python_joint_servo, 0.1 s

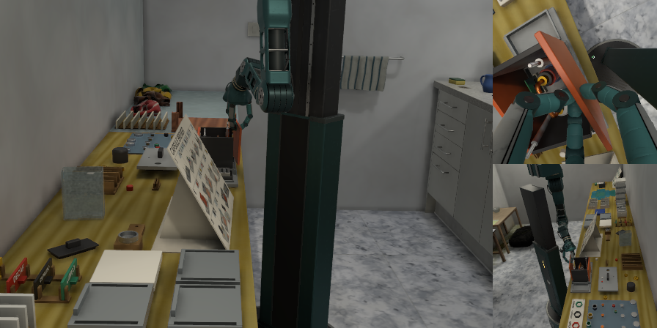R joints 123 -20 128 15 -59 154, -61 -251 171, -14 -16 -98, 19 97 -18, 2, tips 0 -6 149, 13 8 152, -6 3 151. Torso joints 836. Base. Camera 1470 1143 620, -72 -63 -27, -66 75 3
arm.servo_j([2.153, -0.353, 2.230, 0.259, -1.027, 2.686])
arm.gripper.move(0.002)
arm.move_thumb(0.000, -0.006, 0.149)
arm.move_index(0.013, 0.008, 0.152)
arm.move_middle(-0.006, 0.003, 0.151)
torso.move(0.836)
base.move(0.000, 0.000, 0.000)

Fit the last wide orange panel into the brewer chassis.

arm.servo_j([2.133, -0.351, 2.230, 0.231, -1.024, 2.717])
arm.gripper.move(0.024)
arm.move_thumb(0.000, 0.013, 0.136)
arm.move_index(-0.019, -0.011, 0.127)
arm.move_middle(0.022, -0.013, 0.126)
